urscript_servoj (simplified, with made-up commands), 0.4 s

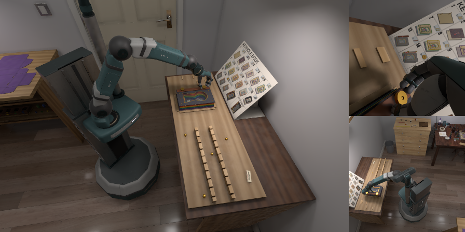R joints -60 25 95 22 -13, 365 540 86, 14 -4 -99, 33 94 1, 32, tips 15 23 124, 24 70 126, 6 70 126. Torso joints 486. Base. Camera 755 -225 811, -41 48 -77, 78 63 -2
servoj([-1.0453, 0.4434, 1.6533, 0.3804, -0.2352])
rq_move(171)
set_thumb([0.015, 0.023, 0.124])
set_index([0.024, 0.070, 0.126])
set_middle([0.006, 0.070, 0.126])
set_torso([0.486])
set_base([0.000, 0.000, 0.0000])

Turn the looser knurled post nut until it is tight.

servoj([-1.0443, 0.4483, 1.6530, 0.3772, -0.2358])
rq_move(200)
set_thumb([0.015, 0.028, 0.124])
set_index([0.024, 0.064, 0.126])
set_middle([0.006, 0.064, 0.126])
set_base([0.000, 0.000, -0.0001])
